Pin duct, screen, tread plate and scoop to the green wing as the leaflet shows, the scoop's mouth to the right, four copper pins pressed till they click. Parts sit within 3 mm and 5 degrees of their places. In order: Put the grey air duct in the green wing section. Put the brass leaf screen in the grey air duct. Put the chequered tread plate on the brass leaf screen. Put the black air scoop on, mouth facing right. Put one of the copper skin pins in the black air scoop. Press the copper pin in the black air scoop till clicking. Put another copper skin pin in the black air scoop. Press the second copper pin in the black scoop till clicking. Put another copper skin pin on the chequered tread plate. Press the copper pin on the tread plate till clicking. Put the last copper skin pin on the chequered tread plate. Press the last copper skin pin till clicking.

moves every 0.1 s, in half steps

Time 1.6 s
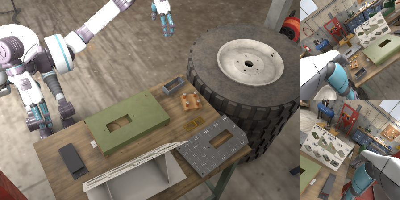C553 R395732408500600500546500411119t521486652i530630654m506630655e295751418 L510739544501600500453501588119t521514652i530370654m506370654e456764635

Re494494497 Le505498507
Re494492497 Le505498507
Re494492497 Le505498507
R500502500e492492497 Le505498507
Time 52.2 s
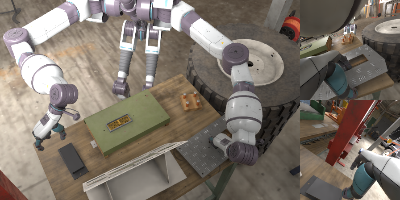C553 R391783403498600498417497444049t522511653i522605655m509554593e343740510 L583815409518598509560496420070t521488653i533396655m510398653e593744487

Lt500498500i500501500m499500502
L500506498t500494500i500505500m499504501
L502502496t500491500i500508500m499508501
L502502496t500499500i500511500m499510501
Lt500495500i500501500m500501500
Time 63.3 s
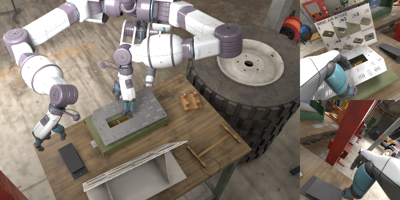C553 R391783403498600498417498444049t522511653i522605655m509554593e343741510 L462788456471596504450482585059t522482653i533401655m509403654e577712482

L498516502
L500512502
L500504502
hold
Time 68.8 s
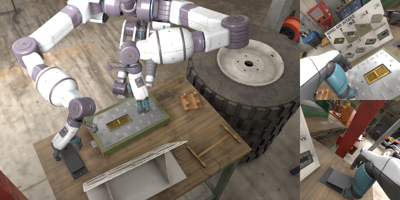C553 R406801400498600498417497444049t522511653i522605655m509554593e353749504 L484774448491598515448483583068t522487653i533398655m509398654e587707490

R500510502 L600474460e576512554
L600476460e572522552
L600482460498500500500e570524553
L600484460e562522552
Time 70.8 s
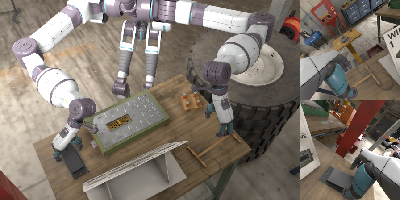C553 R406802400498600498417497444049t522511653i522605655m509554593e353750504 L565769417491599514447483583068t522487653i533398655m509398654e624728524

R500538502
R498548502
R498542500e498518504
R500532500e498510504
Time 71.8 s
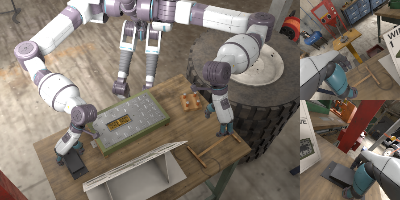C553 R405813400498600498417497444049t522511653i522605655m509554593e352755504 L565769417491599514447483583068t522487653i533398655m509398654e624728524

Rt500506500i500495500
Rt500509500i500492500
Rt500511500i500490500
Rt500511500i500489500
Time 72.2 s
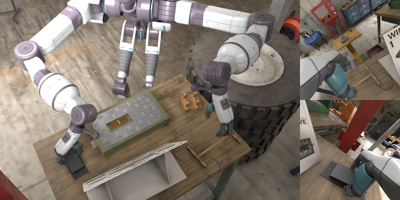C553 R405813400498600498417497444035t521520653i522596655m509554593e352755504 L565769417491599514447483583068t522487653i533398655m509398654e624728524

Rt500501500i500497500
Rt500508499i501490499m500500497
Rt501518497i502481497m500499496
R500498500t502525495i504476495
R500490500m500500496
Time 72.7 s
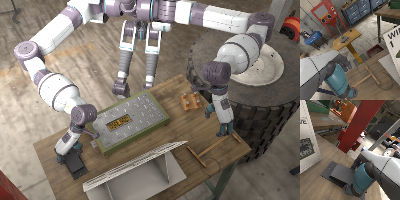C553 R405813400498600498417497444031t521522653i522594655m509553589e352755504 L565769417491599514447483583068t522487653i533398655m509398654e624728524

R502478500500498500500t502527494i504473494m500500496
R506460503500492500500m500500496
R509444507500484500500m500500496
R514436514500476500500m500500496e478464513
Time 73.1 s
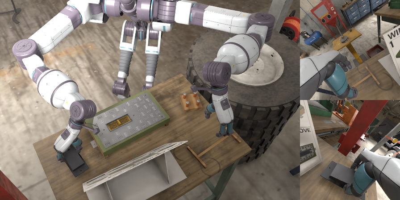C553 R407805401498600498421497439031t521522653i522594655m509554584e351751505 L565769417491599514447483583068t522487653i533398655m509398654e624728524

R522434519500470500500e476462515
R527436522500466500500m500501497e473468519
R533446524500462500500e476476517
R537452527500462498500e475478519
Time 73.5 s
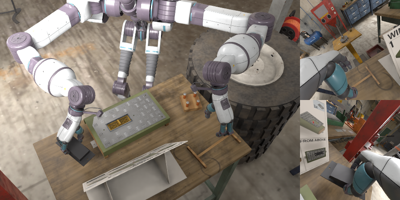C553 R412792406498600497439496421032t521522653i522594655m509555580e346744508 L565769417491599514447483583068t522487653i533398655m509398654e624728524

R539462529500462498500m500501498e480484516
R541466529500462498500e482484516 L500498500
R542476534502462500500
R544478532500464498500
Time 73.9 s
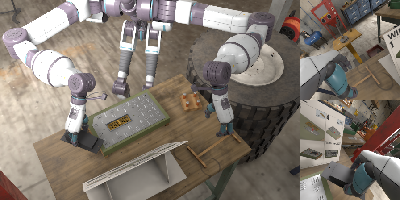C553 R421785412498600497463496407032t521522653i522594655m509556579e341741512 L565769417491599514447483583068t522487653i533398655m509398654e624727524

R544486532500464498500
R542488532500462498500
R542492534502462498500
R544494534502462498500e489500509
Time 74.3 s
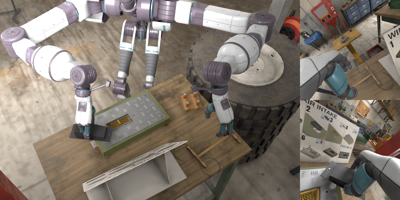C553 R431782419499600497490497401032t521522653i522594655m509556578e339742514 L565769417491599514447483583068t522487653i533398655m509398654e624728524

R546496536500462498500e493496507
R548500536500462500500
R550500537500464498500
R551510539502464498500
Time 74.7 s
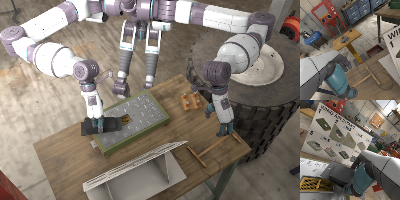C553 R441782427500600496518497402032t521522653i522594655m509556578e338742515 L565769417491599514447483583068t522487653i533398655m509398654e624727524

R553510539500462498500
R555516541500464498500
R555520541502468498500e507512493
R548526536502474498500t503527494e507512493
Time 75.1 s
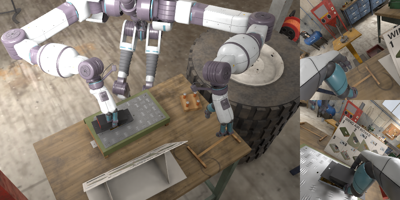C553 R453785436501600497543497410032t521522653i522594655m509556578e339745514 L565769417491599514447483583068t522487653i533398655m509398654e624728524

R539530529500480500500
R522530517500488500500
R507524505
R500512500
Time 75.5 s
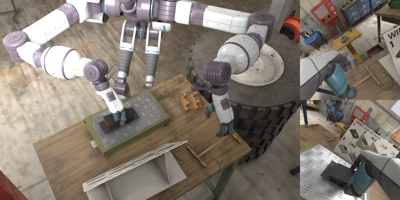C553 R458791439500600497552497415032t522522653i522594655m509556578e340748513 L565769417491599514447483583068t522487653i533398655m509398654e624728524

R500504500502500498500
hold
hold
R498506498498502500500
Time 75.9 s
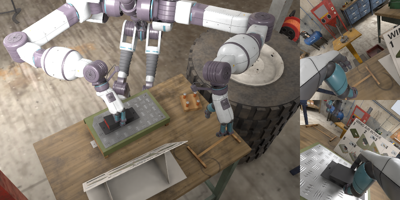C553 R458791440501600498552497415032t522522653i522594655m509556578e340748513 L565769417491599514447483583068t522487653i533398655m509398654e624728524

R496510498
R498512500
R500510500
R500510500
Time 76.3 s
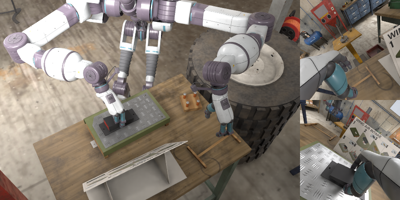C553 R458794439501600497551497414032t522522653i522594655m509556578e339750514 L565769417491599514447483583068t522487653i533398655m509398654e624728524

R500506500
R500504500
R500504500
hold
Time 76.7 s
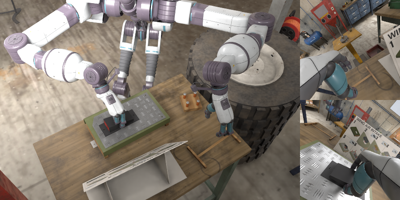C553 R458795439501600497551496414032t522522653i522594655m509556578e339751514 L565769417491599514447483583068t522487653i533398655m509398654e624728524

hold
Rt502520496i502480496
Rt501507499i501493499
Rt500499500i500501500
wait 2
Rt500499500i500501500
Rt500497500i500502500
Rt500493500i500506500m500499504
Rt500491500i500509500m500500507
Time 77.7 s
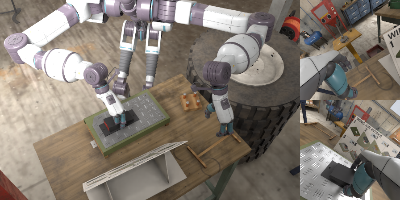C553 R458795439501600497551497414039t522517653i522598655m509555579e339751514 L565769417491599514447483583068t522487653i533398655m509398654e624728524

Ri500507500m500501509
Rm500500508
Rt500499500m500499506
Rm500499505
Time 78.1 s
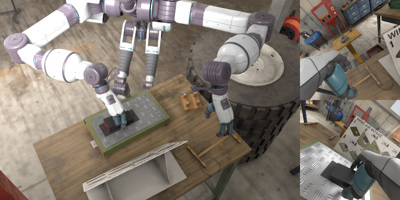C553 R458795439501600497551496414049t522511653i522605655m509555590e339751514 L565769417491599514447483583068t522487653i533398655m509398654e624728524

hold
R500498500
R500490500
R502478500500500502500
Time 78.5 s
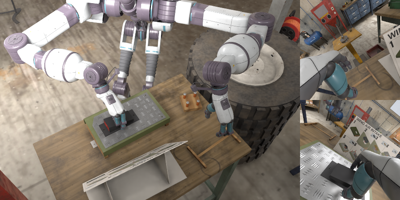C553 R458794439501600497551496414049t521511653i522605655m509554593e339750514 L565769417491599514447483583068t522487653i533398655m509398654e624728524

R504464502e502474496
R511454506e505468495
R540460515498496500500e520474482
R571472527498492502500e541482467
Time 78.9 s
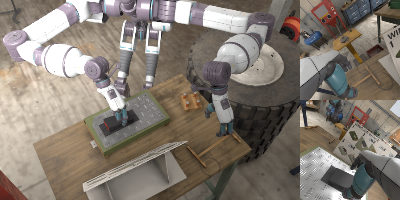C553 R462786441501600496552496415049t521511653i522605655m509554593e342745511 L565769417491599514447483583068t522487653i533398655m509398654e624728524

R590486536498490504500e554486459
R598492539498488504500e562488456
R598496541498486504500e566490456
R598498541496484503500e568492458
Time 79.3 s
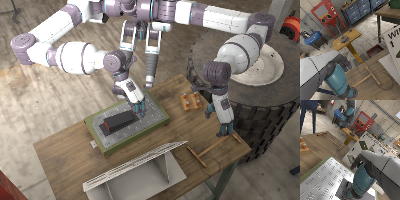C553 R482784449499600494560496420049t521511653i522605655m509554593e355742502 L565769417491599514447483583068t522487653i533398655m509398654e624728524

R598500541496482503500e572490461
R598504541496482503500e573490463
R598506539496482501500
R598508539494482501500
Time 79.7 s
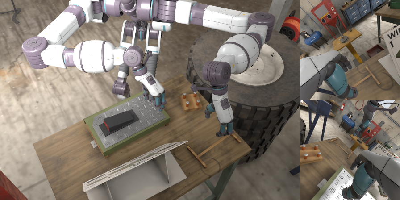C553 R503784457497599490570495429049t521511653i522605655m509554593e371740494 L565769417491599514447483583068t522487653i533398655m509398654e624728524

R598510541494484501500e581500470
R598514541496484501500e584498473
R598516541496484501500e584500477
R596520541496484501500
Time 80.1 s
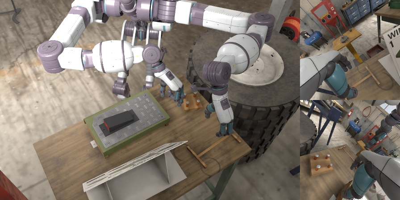C553 R524787466496599487578494438049t521511653i522605655m509554593e390740488 L565769417491599514447483583068t522487653i533398655m509398654e624728524

R588524536496488499500
R578532532496490499500
R559536524496492499500e558516491
R538536517
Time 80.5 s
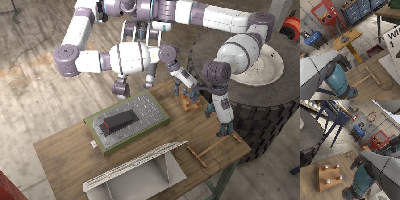C553 R541794472497599484583494444049t521511653i522605655m509554593e406743485 L565769417491599514447483583068t522487653i533398655m509398654e624728524

R517530508
R504520502
R498512500
R498504500500498500500
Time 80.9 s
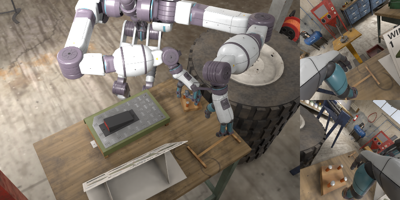C553 R544798473497599483583493445049t521511653i522605655m509554593e408746484 L565769417491599514447483583068t522487653i533398655m509398654e624728524

hold
hold
Rt500502500i500499500
Rt500506500i500495500
R502502500t500509500i500492500
